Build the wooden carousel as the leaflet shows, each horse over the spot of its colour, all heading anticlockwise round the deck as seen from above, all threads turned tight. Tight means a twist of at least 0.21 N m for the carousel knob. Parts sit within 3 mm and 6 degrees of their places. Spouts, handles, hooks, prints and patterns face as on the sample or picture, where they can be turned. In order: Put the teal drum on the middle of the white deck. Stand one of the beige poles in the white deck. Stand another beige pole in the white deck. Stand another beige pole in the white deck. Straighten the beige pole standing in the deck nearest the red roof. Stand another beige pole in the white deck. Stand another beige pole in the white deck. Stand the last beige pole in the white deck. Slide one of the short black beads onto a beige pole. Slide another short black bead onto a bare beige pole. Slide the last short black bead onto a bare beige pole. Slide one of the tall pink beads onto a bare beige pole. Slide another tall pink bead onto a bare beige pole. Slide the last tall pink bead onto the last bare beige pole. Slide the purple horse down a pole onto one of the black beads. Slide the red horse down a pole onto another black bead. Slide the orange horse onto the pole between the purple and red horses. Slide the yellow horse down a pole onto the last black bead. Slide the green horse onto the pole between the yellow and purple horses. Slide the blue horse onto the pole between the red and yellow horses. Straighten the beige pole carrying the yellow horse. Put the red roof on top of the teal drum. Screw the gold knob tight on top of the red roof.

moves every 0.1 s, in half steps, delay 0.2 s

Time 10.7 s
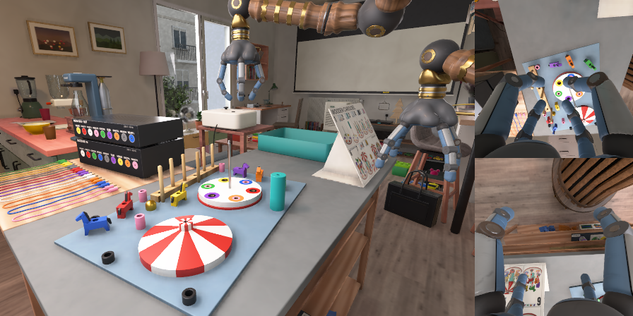C516 R630554419500600500400500498195t500390679i609500679m500609679r391500679e662511324 L504508478500600500600500503057t500538679i538500679m500461679r461500679e597455434

hold
Le502486506
Le510470512
Le511460516
Le509456518
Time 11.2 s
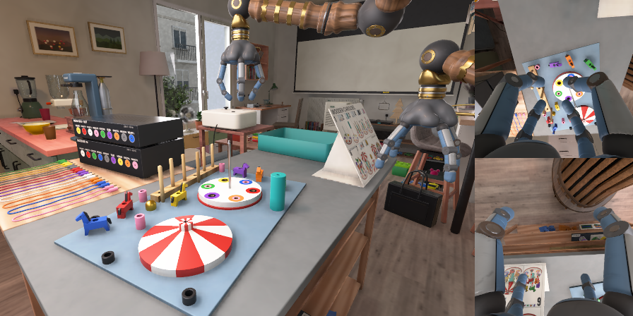C516 R630554419500600500400500498195t500390679i609500679m500609679r391500679e662511324 L504508478500600500600500503057t500538679i538500679m500461679r461500679e597453435

Le509452518
Le507456516
L504498496e506460512
L509506484e512480504
